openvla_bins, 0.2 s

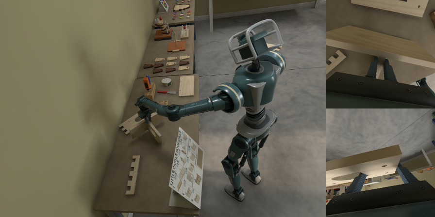R 773 -586 2053, 57 7 82, -76 -34 55, 84. L -110 94 1701, 15 71 69, 81 -49 33, 18. Base. Camera 1386, -17 -71 -68

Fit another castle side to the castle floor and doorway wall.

128 128 128 128 128 128 173 127 130 127 130 126 126 1 128 128 128
